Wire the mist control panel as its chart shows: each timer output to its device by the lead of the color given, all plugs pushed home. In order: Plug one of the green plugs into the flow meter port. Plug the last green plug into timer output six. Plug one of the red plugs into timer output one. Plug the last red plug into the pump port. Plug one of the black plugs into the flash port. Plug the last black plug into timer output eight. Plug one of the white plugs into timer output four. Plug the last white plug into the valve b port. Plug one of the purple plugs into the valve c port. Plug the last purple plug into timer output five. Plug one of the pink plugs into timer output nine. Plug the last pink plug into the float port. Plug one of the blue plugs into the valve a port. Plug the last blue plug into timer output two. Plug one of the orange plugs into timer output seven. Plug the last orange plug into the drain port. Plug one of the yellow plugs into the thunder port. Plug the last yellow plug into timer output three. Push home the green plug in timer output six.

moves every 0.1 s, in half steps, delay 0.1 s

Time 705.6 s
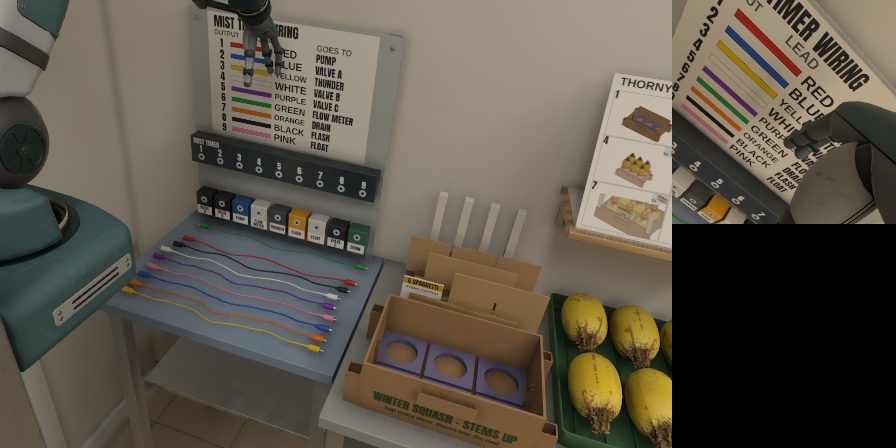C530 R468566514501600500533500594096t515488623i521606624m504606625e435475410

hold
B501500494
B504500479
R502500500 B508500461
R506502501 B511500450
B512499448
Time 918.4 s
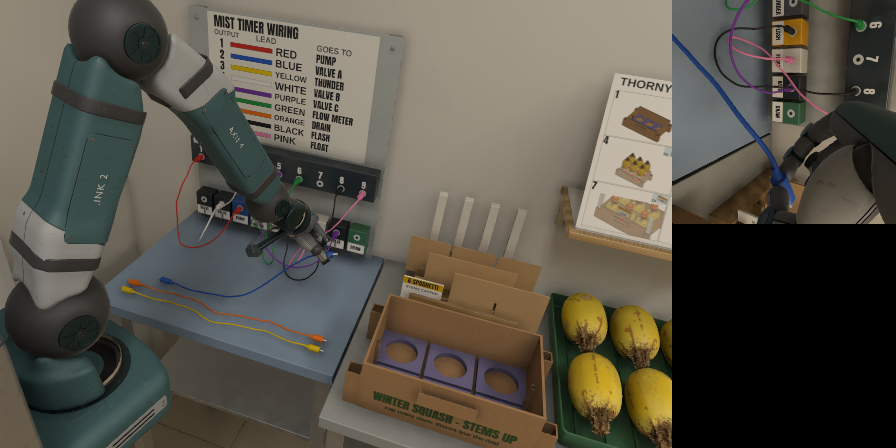C530 R508637460566575496491513599002t518534606i520558608m506545563e441524390

R412490545491470499500
R406506551491468499500
R404514552491468499500
R402516553491466499500
R400514553491466499500
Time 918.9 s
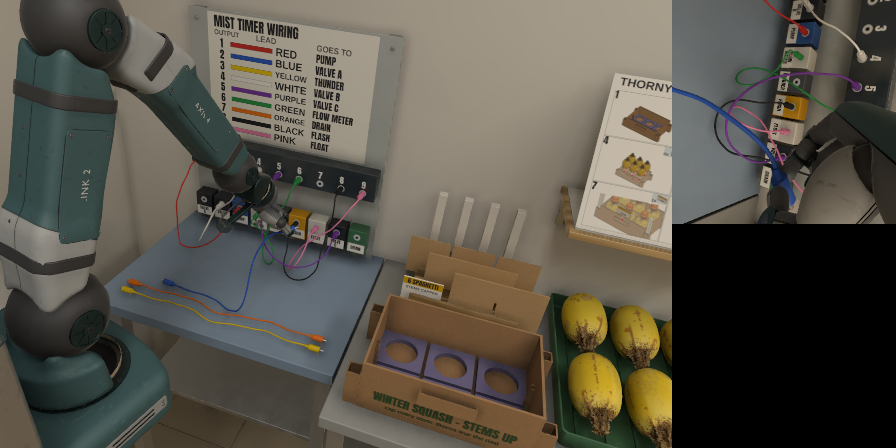C530 R485635473566574508465522591002t518534607i518558608m506545563e435523391

R398514552491466499500
R398516552492466496500
R398516554492466496500
R398516552493468498500
R398514552493468498500
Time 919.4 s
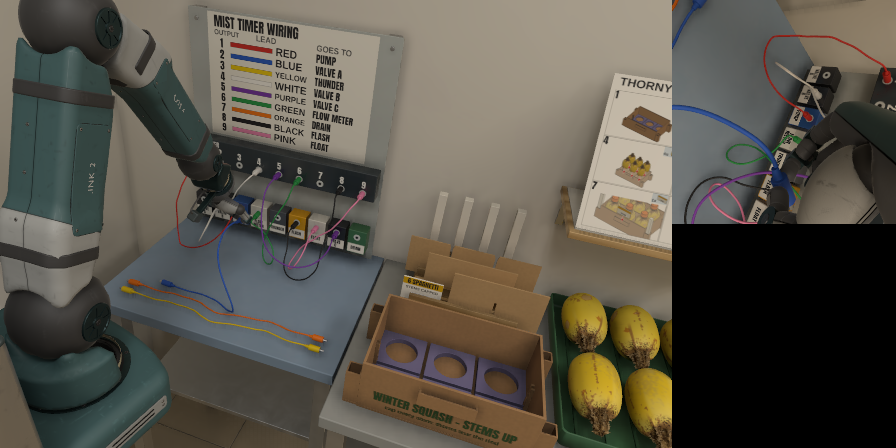C530 R459639487564573522439531573002t518534607i518558608m506545563e431525398

R398514552492468496500
R398516552492470496500
R398516552492470496500
R398514552494470496500
R400516551494472496500
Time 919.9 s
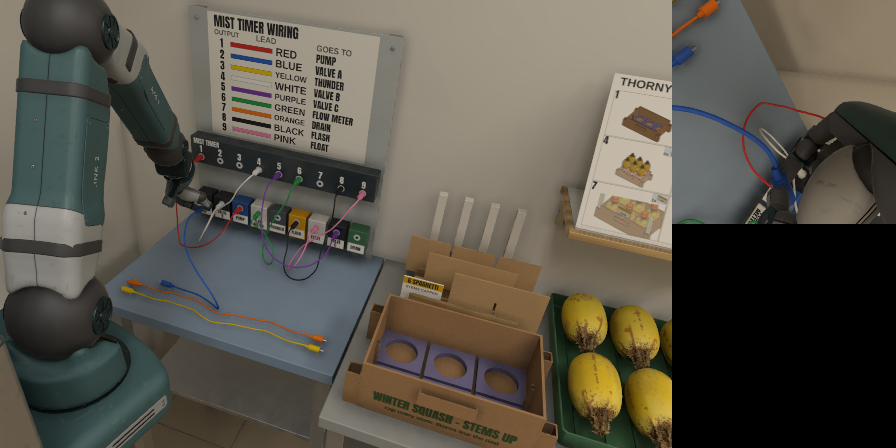C530 R434642501559573534423539551002t518534607i518558608m506545563e424529409

R405522556494474496500
R416528562494476496500
R442538570494482494500
R470550577494488496500
R496556578496494495500
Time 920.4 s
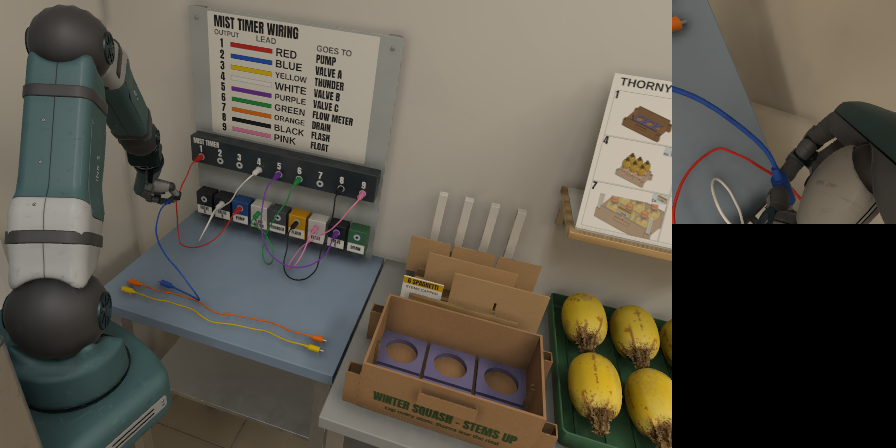C530 R415648517555573541417545532002t518534607i518558608m506545563e418538422

R513558576497498497500
R520560573497500497500
R524560572497498497500
R523550570497498497500
R521540563499500498500
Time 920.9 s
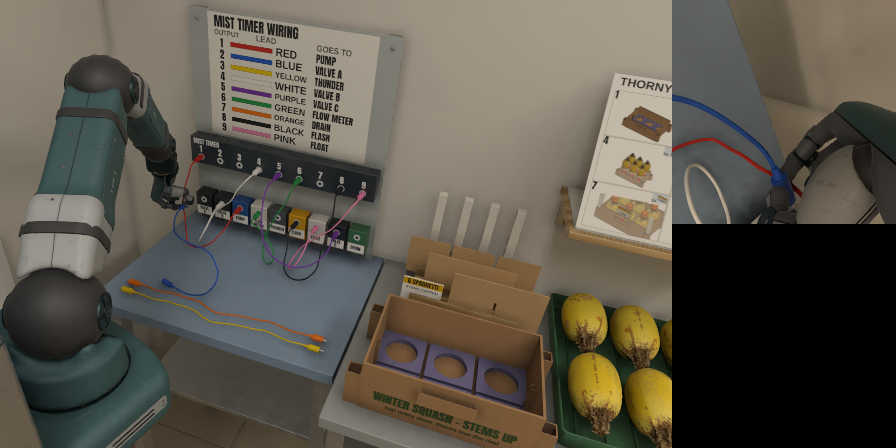C530 R418665539557573539418550527002t518534607i518558608m506545563e418563443

R518524549
R515510535500500500500
R509502518500500500500
Rt501517490i503484490
R500500500t501516491i503485491m500500499
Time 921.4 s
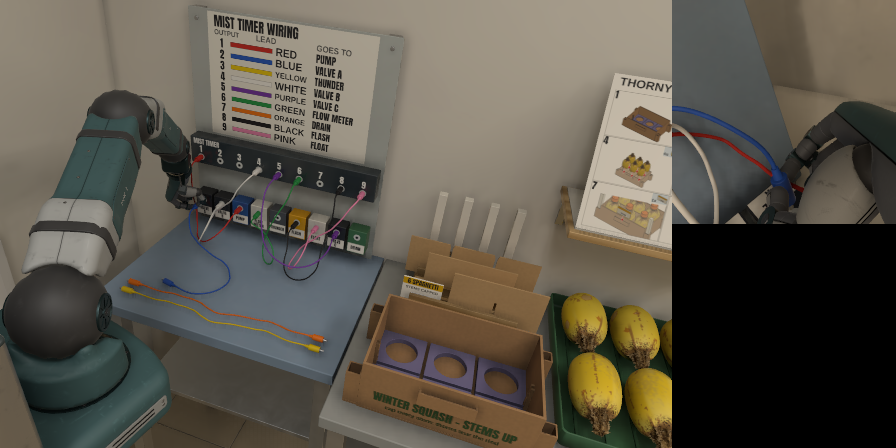C530 R422670549558572538418551527002t518534607i518558608m506545563e420572448

Rt501511494i502489494
Rt501509496i501491496
R501500502
R505500507497498499500
R508500510494494496500
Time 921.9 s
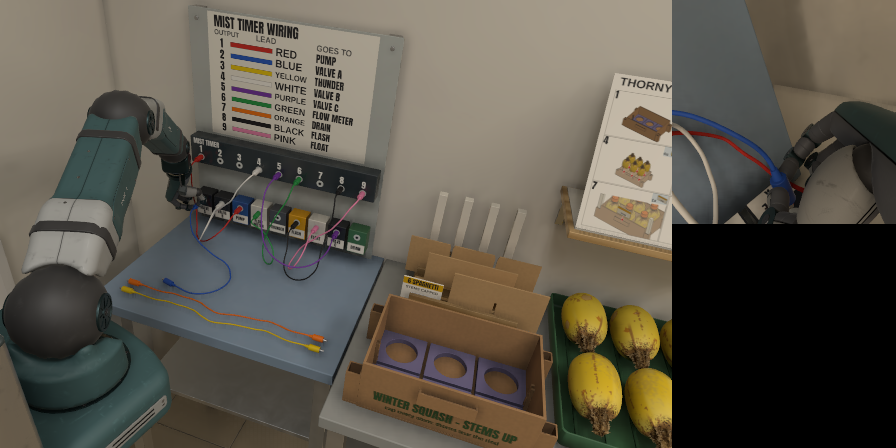C530 R422670549558572538418551527002t518534607i519557608m506545562e420572448

R507500512
R504500511
R503498509
R503500508
R503498508502498499500t501511494i501490494m500500501
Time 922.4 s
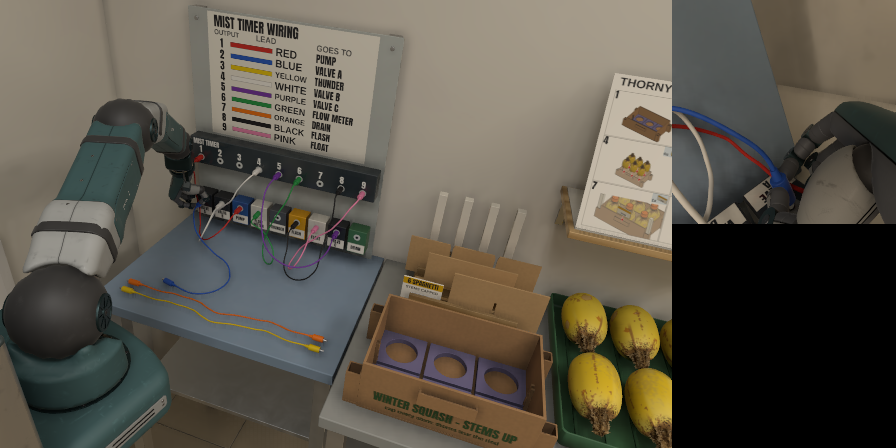C530 R423670552558572538419554523002t518534607i519557608m506545562e420576450

R501496508504498499500t501513493i501488493
R501496508t501514492i502487492
Rt501516491i503485491
Rt501518490i503484489
Rt501519489i503482488
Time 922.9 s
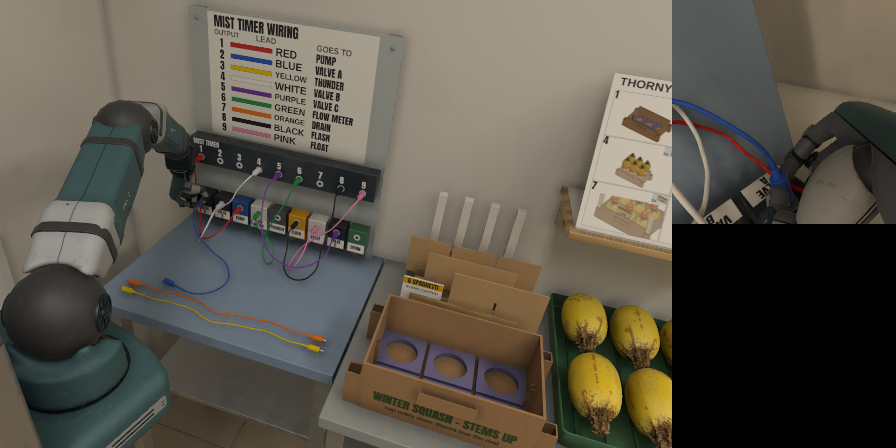C530 R423670553558571540419554523002t519534606i520557608m506545563e420576450

hold
R502498506
R505496507
R506494511
R507494514
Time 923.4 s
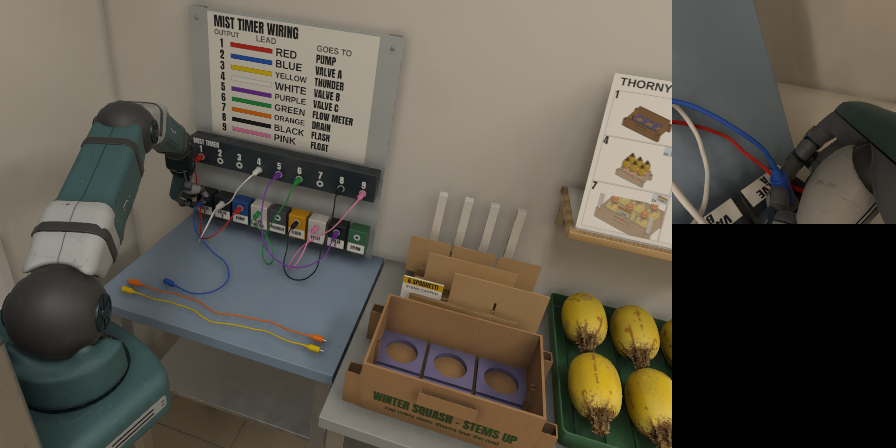C530 R423670553558571539419554523002t518534607i518558608m506545563e420577450

R509492518
R508494521
R507494519
R507494514
hold
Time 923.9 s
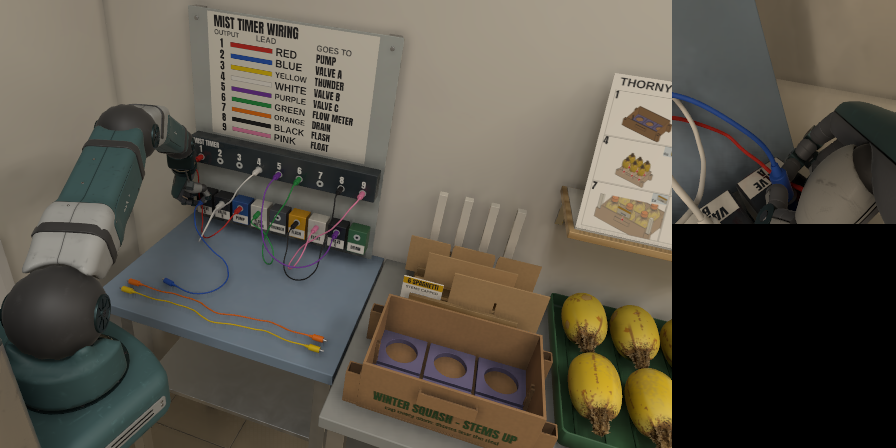C530 R424669555558570541419554523001t520535606i518559609m506545563e421578451

R504496511496504501500
R504496511
hold
R503496508
R501496502
R499496498t500515492i504482489m500500501
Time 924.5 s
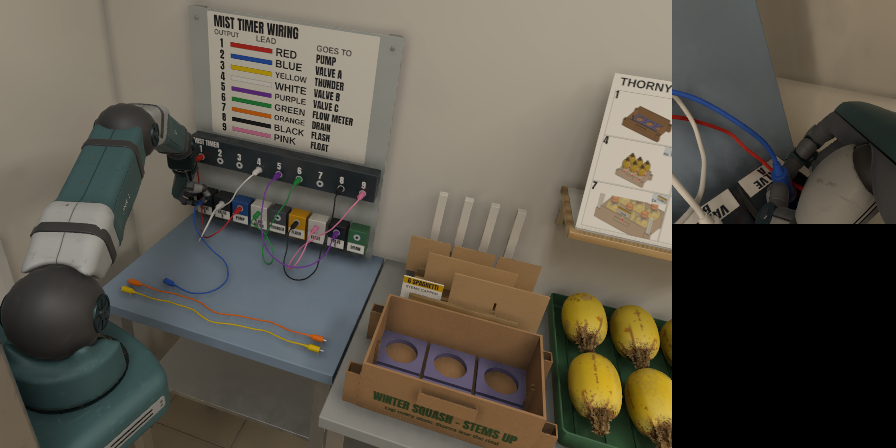C530 R424669555559570541419554524001t520536606i518560609m506545563e421577450

Rt499506496i502490494m500499505
R498496501496502501500t499497500i500500498m500501507
Rt499494501i500502498m500499509
Rt499493502m500499507
R494498502i500500499
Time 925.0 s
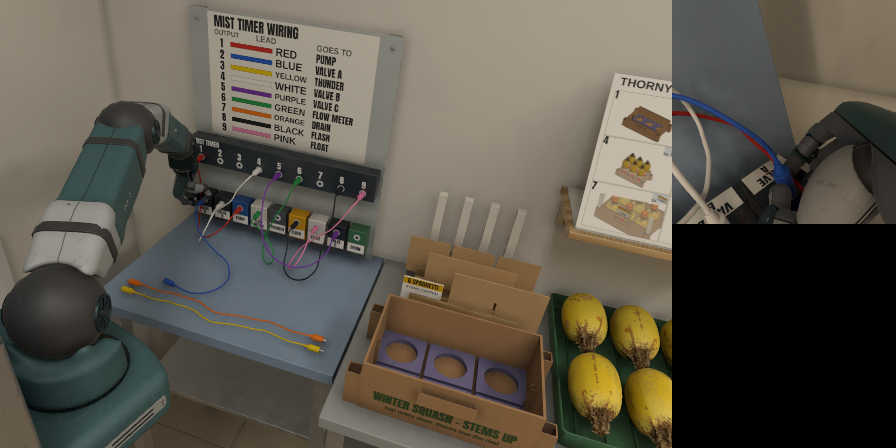C530 R425669555559570540419554524006t518533606i518564608m506544572e421577450

R487494494496500501500t500499500
R478488480496498501500m500500501
R472476465i500498499
R470464453499500503500i500499500
R470450441499504504500
